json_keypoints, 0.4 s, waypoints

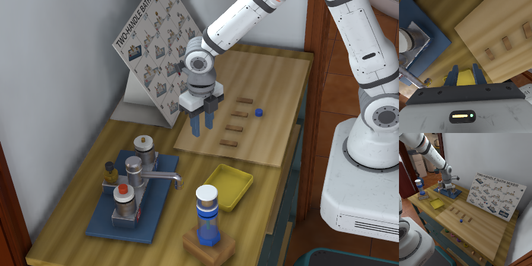R 497 81 119, 1 1 -100, -53 -85 -1, 34. Camera 106 1329 1230, 23 -72 -65, -96 -28 -3
{"arm": {"points": [496.1, 79.4, 239.1, 511.4, 103.7, 119.4, 482.5, 57.5, 118.8]}}

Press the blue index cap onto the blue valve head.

{"arm": {"points": [425.7, -68.8, 196.8, 440.8, -45.9, 76.8, 412.0, -92.2, 76.7]}}
